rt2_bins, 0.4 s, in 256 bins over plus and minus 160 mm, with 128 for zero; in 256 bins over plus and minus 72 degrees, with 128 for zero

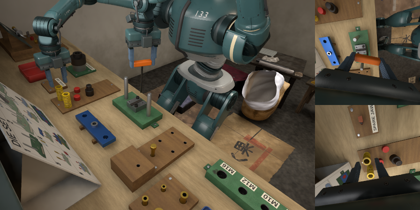R 551 -234 90, 0 0 -100, -100 -1 0, 42. L 318 -15 193, -1 0 -100, -94 35 1, 69. Base. Camera 796 547 573, -57 -55 -61, -74 67 7

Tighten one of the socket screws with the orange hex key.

0 128 128 128 128 128 128 158 134 130 128 128 128 128 119 128 128 128
